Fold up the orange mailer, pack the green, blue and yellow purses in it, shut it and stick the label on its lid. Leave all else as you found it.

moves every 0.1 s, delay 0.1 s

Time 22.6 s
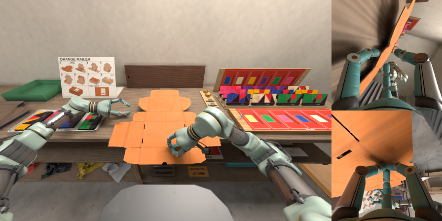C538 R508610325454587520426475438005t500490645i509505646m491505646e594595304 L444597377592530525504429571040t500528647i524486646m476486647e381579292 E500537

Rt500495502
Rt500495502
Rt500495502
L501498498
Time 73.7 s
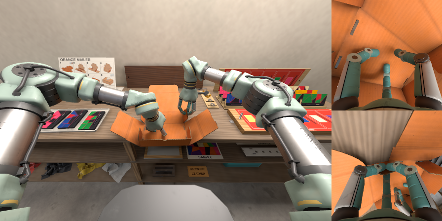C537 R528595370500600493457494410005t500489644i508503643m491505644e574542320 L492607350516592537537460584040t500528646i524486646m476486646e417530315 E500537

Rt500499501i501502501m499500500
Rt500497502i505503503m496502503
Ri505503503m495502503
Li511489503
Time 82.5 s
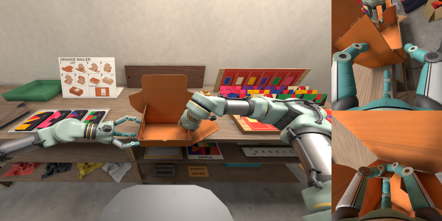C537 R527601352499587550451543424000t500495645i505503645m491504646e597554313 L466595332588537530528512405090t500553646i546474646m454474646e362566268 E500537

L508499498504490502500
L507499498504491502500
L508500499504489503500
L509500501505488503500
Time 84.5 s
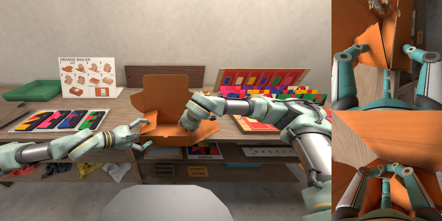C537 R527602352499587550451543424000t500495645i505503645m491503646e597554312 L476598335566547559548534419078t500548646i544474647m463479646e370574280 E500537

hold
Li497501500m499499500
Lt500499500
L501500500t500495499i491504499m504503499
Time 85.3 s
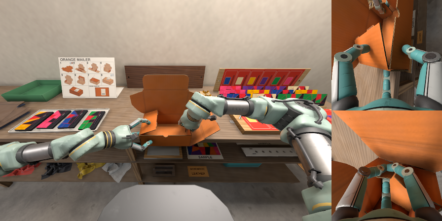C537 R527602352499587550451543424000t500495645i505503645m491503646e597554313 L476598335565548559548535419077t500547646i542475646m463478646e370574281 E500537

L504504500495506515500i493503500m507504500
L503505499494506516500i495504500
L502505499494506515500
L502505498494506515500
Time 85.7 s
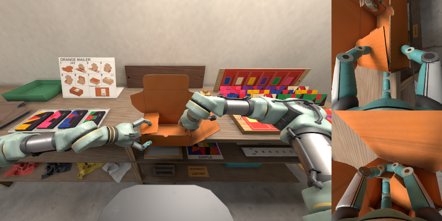C537 R527602352499587550451543424000t500495645i504503645m491503646e597554313 L476599335561559553538537415072t500545646i538475646m465478646e373568286 E500537

L501505498493506514500
L501505497493506514500i498505500m502504500
L501505497493505513500
L501505497493505513500i498506500
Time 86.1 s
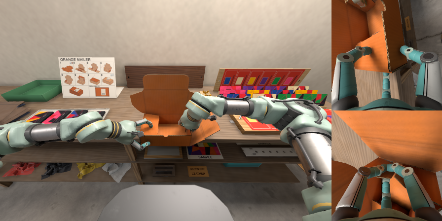C537 R527602352499587550451543424000t500495645i504503645m491503646e597554312 L476600335554571546527537411068t500543646i537474646m468480646e376561291 E500537

Rt500528478 L500504496492504513500m501501500
L500503496492504513500
L499503496492504512500
L499502496492504511500t500494499i492507499m505503499
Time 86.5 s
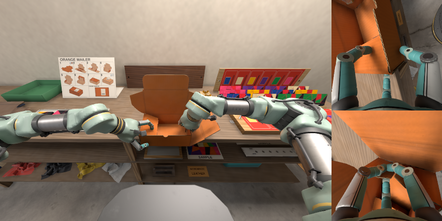C538 R527602352499587550451543424000t500495645i505503645m491503646e597554312 L475602334545581538518533407066t500542646i538476646m468482646e380556296 E500537

L498502496492504511500
L498502496492503511500t500494499i492507499m505503499
L498501496492503511500t500496500i492506499m504502499
L498501496492502511500t500496500i492506499m504502500
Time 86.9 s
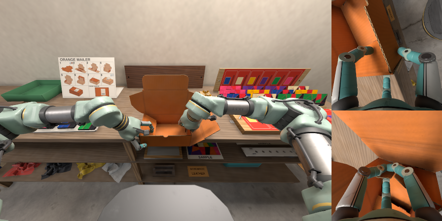C538 R527602352499587550451543424000t500495645i505503645m491503646e597554312 L475603333537588529511527404056t500536645i535479646m472484645e385551300 E500537

L499500497494502508500t500496500
Lt500496500i493505499m504502500
Lt500496500i493505499m504503499
Lt500495499i492506498m506504498
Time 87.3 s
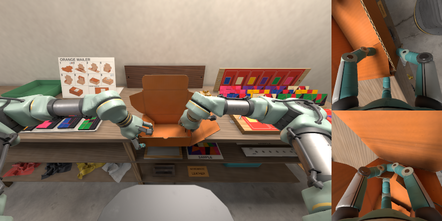C538 R527602352499587550452543424000t500495645i505503645m491504646e597554312 L474603332528593522506521402048t500532645i530482646m475485645e389547303 E500537

R500499499500500500500 L500499499t500494499i491506498m507505498
Lt500493498i490506497m509505497
Lt500492498i490506497m510506497
Lt500491498i490506497m511507496
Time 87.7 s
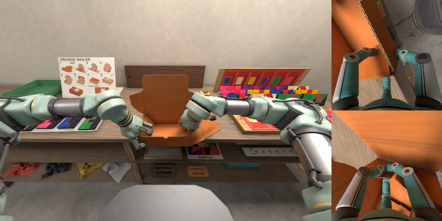C538 R527602351498587550451543424000t500495645i505503645m491504646e597554312 L474603332528594521506521402042t500529646i526484646m477487645e389547303 E500537

Lt500491497i491505497m512508495
Lt500491497i491504497m513508495
R500499499 L500499499500500501500t500490497m514509494
R500498500499500499500 L500499498498501503500t500489496i492503497m515510493
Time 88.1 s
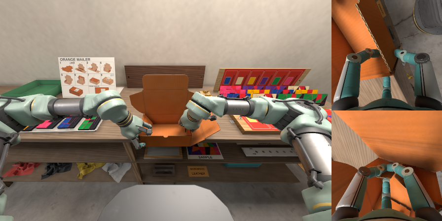C538 R527601351498587550451543424000t500495645i505503645m491503646e597554312 L474603332528594521506521402036t500527645i522487645m478487645e389547303 E500537

R499498500 L499499498496501506500t500489496i491504497m516511493
L499499497494502508500t500489495i491504496m516512491
R500499500499500500500 L499500497493502509500t500486495i489506496m519513491
L499500496493502509500t500485494i489507495m518512490
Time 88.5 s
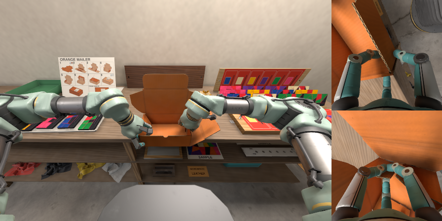C538 R527601352499587549452543424000t500495645i505503645m491503646e596553312 L473604331523596518504517402030t500525645i518488644m480490644e391545304 E500537

L498500496492502510500t500485495i490507496m518511491
L498499496492501510500t499486494i491507496m519511490
L498499496492501511500t499485494i490507495m520511489
L498499496492501511500t499485493i489508494m520511488
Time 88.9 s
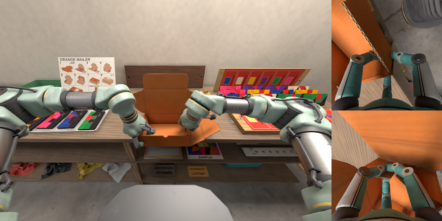C538 R527601352499587549452542423000t500495645i505503645m491503646e596553313 L472604330513599509501509400018t500519643i513491642m485493643e397541308 E500537

L498499496493501510500t499485493i488508494m520511488
Lt499486493m520513487
Lt499485493i486508493m521513486
Lt499485492i485508492m522514485
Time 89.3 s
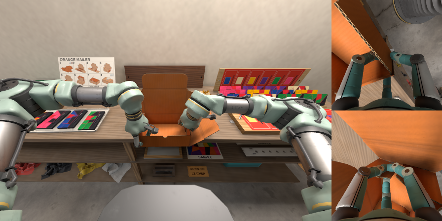C538 R526601352499587549452542423000t500495644i505503645m491504646e596553312 L471604329502600501500501400015t500517643i512492642m486493643e402538310 E500537

Lt499484490i485508491m523514483
Lt499483490i484509490m524515482
R500500499 Lt499482489m525515481
Lt499482489i485510490m525516480
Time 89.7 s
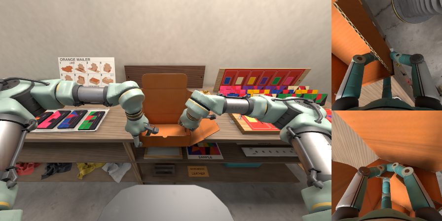C538 R526601352499587549452542423000t500495645i505503645m491504646e596553312 L471604329502600501500501400013t500516643i511492642m487494643e403537310 E500537

R500500499 Lt499483490i489508493m525514480
Lt499482489i488508492m526515479
Lt498482489m527515478
L500499499t498481488i487509491m528516476
Lt498480487m529516475
Lt498480487i486510490m529517474
Lt498479486i485510490m530517473
Lt498478485i485510489m531518471
Lt498478485i484510489m532518470
L500499499500500499500t498479486i486510490m528516475
L499499499500500494500t498485491i493506496m523513482
L497499498500500487500t498490494i500501500m517510488
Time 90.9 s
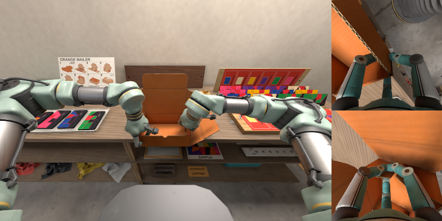C538 R526601352499587549452542423000t500495645i505503645m491504646e596553312 L471604329501600501500501400008t500514642i508494641m488496642e403538310 E500537

L495499498499500481500t498493496i503499502m513508491
L494499498499500478500t499495498i504497503m510507494
L495500498500500478500t499501501i506496503m504503498
L495500498500500478500t499503502m503501499
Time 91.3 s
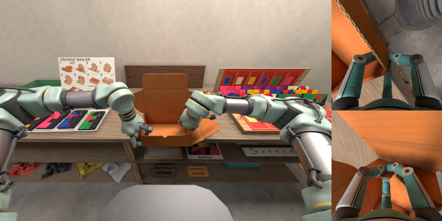C538 R527601352499587549452542423000t500495645i505503645m491504646e596553312 L470604328518598500500500400009t500513642i513493643m490498641e393544306 E500537

L497504498500500482500t499500501i500499500m504501499
L497507498500500487500t500501502i497502499m500496503
L499510499500500492500t500502502i498502499m498495504
L499512499500500494500t500501501i496502499m499496503
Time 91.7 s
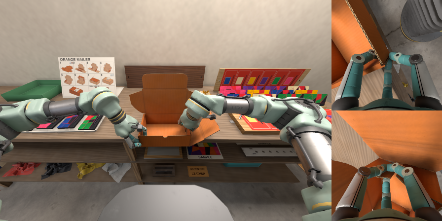C538 R527601352499587549452542423000t500495645i505503645m491504646e596553313 L470605328539592500500500400012t500515644i516491645m491499641e383552298 E500537

L500512499500500495500t500501500i497501499m499497501
L500510499500500496500m501499499
L500508499500500497500t500499499i495501498m503500498
Lt500498499i494502498m504501498
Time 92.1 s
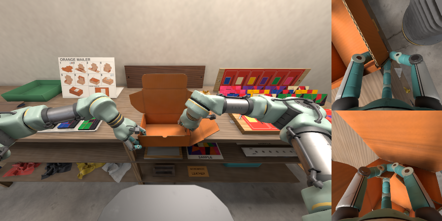C538 R526601352499587549452542423000t500495645i505503645m491504646e596553313 L470608328545589501500501400015t500516645i516492645m488495644e381556296 E500537

Lt500497499i493502497m505501498
Lt500497499i492502497m506502498
L500501498
L500497498
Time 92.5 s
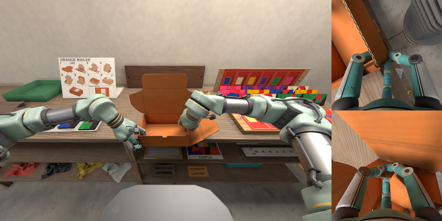C537 R526601352499587549452542423000t500495645i505503645m491504646e596553313 L469609329546589501500502400014t500514644i516493644m488496643e380557296 E500537

L500496498
Lm507502497
Li494502498
Lm508502496
hold
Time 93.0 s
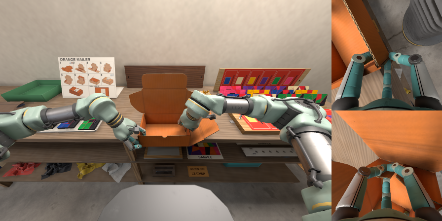C538 R526601352499587549452542423000t500495645i505503645m491504646e596553313 L469608328545589500500500400013t500514644i515493644m488495644e380557296 E500537

hold
L500497498500500500500t500499500i497501499m504501498
L499497498500500502500t500499500i499500500m501500500
L500496498500499504500t500501500i501499500m499499500
L500495498500499507500t500502500i501499500m498499500
L502494499500499512500
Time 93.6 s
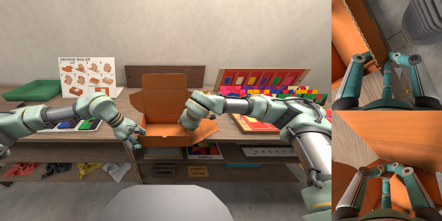C538 R526601352499587549452542423000t500495645i505503645m491504646e596553313 L469608328543590500500500400013t500514644i516492645m488495644e381556296 E500537

L504493499500500517500
L506492500500500520500
L506493500500500521500t500503501i500499501m497497501
L505492500501500521500t500504502i501499501m496496502
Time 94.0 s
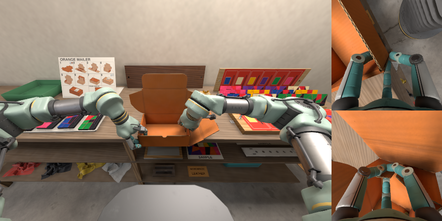C538 R526601352499587549452542423000t500495645i505503645m491504646e596553313 L470606328529596500500500400017t500516644i517492645m486494644e388549302 E500537

L504492499501500520500t500505502i502498502m496496502
L503494499500500515500
L502496499m498498501
Li501499500
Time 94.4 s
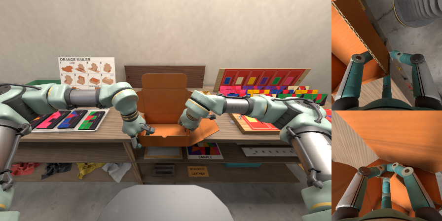C538 R526601352499587549452542423000t500495645i505503645m491504646e596553313 L470604328507600501500501400025t500520646i518490646m482490646e399540309 E500537

hold
Lt500501501
hold
Lt500501500
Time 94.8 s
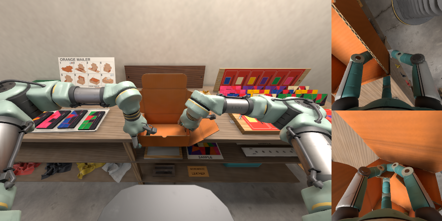C538 R526601352499587549452542423000t500495645i505503645m491504646e596553313 L470604328504600500501500400028t500522647i519489646m481489647e401539309 E500537

L501499500
L501498500
L501497501
hold
L501497500
L501496500
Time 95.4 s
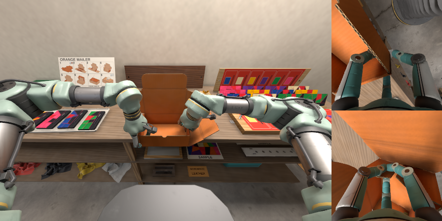C538 R526601352499587549452542423000t500495645i505503645m491504646e596553313 L471604328504600500501500400028t500522646i519489646m481489647e401538310 E500537

L501482500
L501464501
L500452502500499500500
L500451503500497500500
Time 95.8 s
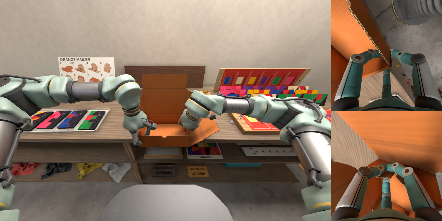C538 R526601352499587549452542423000t500495645i505503645m491504646e596553312 L471597329504600500501500400028t500522646i519489646m481489647e401536309 E500537

L499465507499492498500
L497481512499486497500
L496494516498481496500
L495500517498478496500
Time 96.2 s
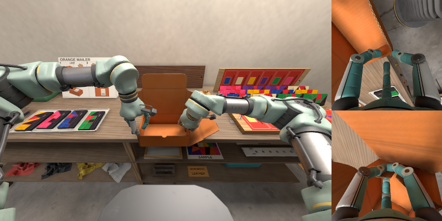C538 R526601352499587549452542423000t500495645i505503645m491504646e596553313 L470587332506600500510499401028t500522646i519489646m481489647e401529307 E500537

L495501517498478496500
L495501517499478496500
L495500517499479496500
L496501517499479496500
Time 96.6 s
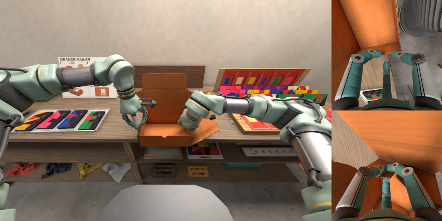C538 R526601352499587549452542423000t500495645i505503645m491504646e596553313 L469587338511599500535496406028t500522646i519489646m481489647e400531307 E500537

L497505512499485497500
L498511506
L499516501
L500517499500499500500
